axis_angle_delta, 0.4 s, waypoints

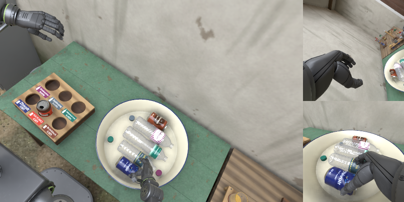R 385 -314 100, -9 58 -81, 99 1 -10, 79, tips 12 -7 104, 18 85 105, 3 85 106, -11 86 102, -24 85 87. L 471 151 539, 43 -44 -79, -26 77 -58, 45, tips 12 -11 104, 18 -68 105, 3 -68 105, -10 -69 102, -23 -70 91. Base. Camera 141 -340 1119, 50 14 -86, 54 -82 18

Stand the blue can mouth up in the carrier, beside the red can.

right position: -0.1 -0.1 -0.8; rotation: -0.91 0.28 -0.30 0.3; gripper: 8.0; thumb: 0.0 0.0 0.0; index: 0.0 0.0 0.0; middle: 0.0 0.0 0.0; ring: 0.0 0.0 0.0; little: 0.0 0.0 0.0
left position: 0.0 0.0 0.0; rotation: -0.98 0.18 0.03 0.1; gripper: 4.4; thumb: 0.0 0.0 0.0; index: 0.0 -0.1 0.0; middle: 0.0 0.0 0.0; ring: 0.0 0.0 0.0; little: 0.0 0.0 0.0
base: 0.0 0.0 0.0
